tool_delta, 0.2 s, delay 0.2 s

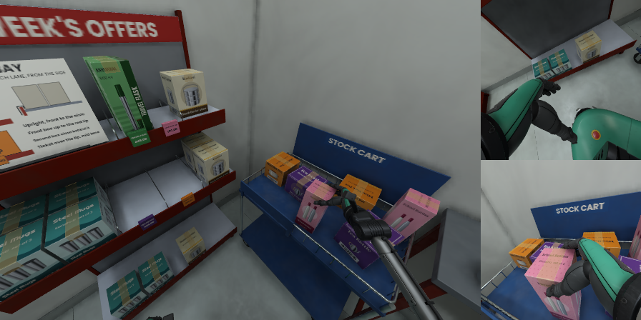R 339 512 430, -45 63 64, 72 -17 67, 87, tips 15 -2 125, 22 103 125, 4 97 125, -13 96 122, -28 105 101. L -256 802 64, 31 95 -4, 71 -26 -66, 96, tips 15 12 123, 21 -106 124, 4 -106 125, -12 -107 122, -28 -104 102. Base. Head 0 36. Camera 1428, 0 61 79, 100 0 0

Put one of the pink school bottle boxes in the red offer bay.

R546507465503501498485t501534499i499482503m500486500r500498500l500500500 L500500500 B500500500
